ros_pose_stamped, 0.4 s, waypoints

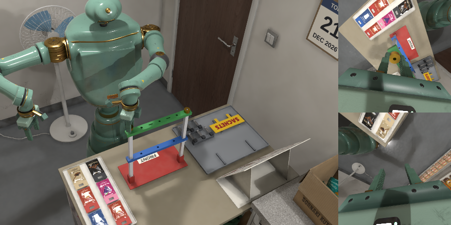R 399 -411 352, 1 0 -100, 87 -49 0, 55. L 546 -16 417, 1 0 -100, -83 56 -1, 27. Base. Camera 1556 -291 1543, -65 29 -70, 35 94 7
right_pose: {position: {x: 0.3987, y: -0.4108, z: 0.3517}, orientation: {x: 0.864, y: 0.503, z: 0.003, w: 0.001}}
right_gripper: {position: 0.0550}
left_pose: {position: {x: 0.5461, y: -0.0155, z: 0.4172}, orientation: {x: -0.467, y: 0.884, z: -0.003, w: 0.002}}
left_gripper: {position: 0.0271}
base: {forward: 0.0000, left: 0.0000, turn_left: 0.000}

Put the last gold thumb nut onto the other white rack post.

right_pose: {position: {x: 0.3985, y: -0.4105, z: 0.3512}, orientation: {x: 0.864, y: 0.503, z: 0.003, w: -0.002}}
left_pose: {position: {x: 0.5461, y: -0.0155, z: 0.4092}, orientation: {x: -0.467, y: 0.884, z: 0.000, w: 0.005}}
left_gripper: {position: 0.0000}
base: {forward: 0.0000, left: -0.0002, turn_left: 0.000}
